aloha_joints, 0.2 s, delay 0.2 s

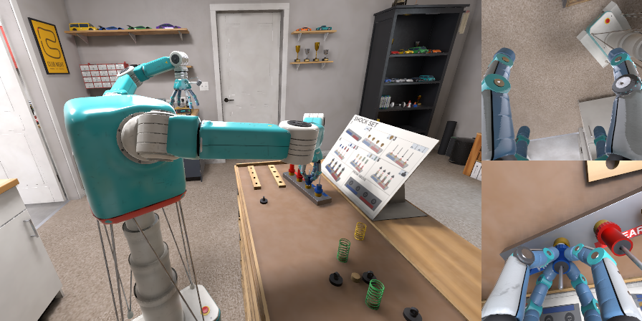R joints 72 48 -65 68 -96 88 -148, 571 -302 936, 0 -1 -100, 100 1 0, 14, tips 0 -14 123, 13 0 122, 0 13 122, -14 0 122. L joints 97 86 -65 113 -63 103 -37, 368 329 1179, -1 0 -100, 0 -100 0, 126, tips 0 73 123, 73 0 123, 0 -73 123, -73 0 123. Torso joints 469. Base. Camera -101 -763 1327, 55 74 -37, 79 -61 -4
[1.686, 1.495, -1.137, 1.980, -1.098, 1.804, -0.640, 1.00, 0.000, 0.073, 0.123, 0.073, 0.000, 0.123, 0.000, -0.073, 0.123, -0.073, 0.000, 0.123, 1.257, 0.845, -1.137, 1.190, -1.684, 1.536, -2.575, 0.11, 0.000, -0.014, 0.123, 0.013, 0.000, 0.122, 0.000, 0.013, 0.122, -0.014, 0.000, 0.122, 0.469, 0.000, 0.000, 0.000]

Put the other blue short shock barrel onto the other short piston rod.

[1.686, 1.496, -1.137, 1.980, -1.098, 1.804, -0.640, 1.00, 0.000, 0.073, 0.123, 0.073, 0.000, 0.123, 0.000, -0.073, 0.123, -0.073, 0.000, 0.123, 1.250, 0.839, -1.141, 1.184, -1.688, 1.527, -2.580, 0.00, 0.000, -0.004, 0.117, -0.001, 0.001, 0.115, -0.001, -0.002, 0.114, 0.000, 0.001, 0.115, 0.469, 0.000, 0.000, 0.000]
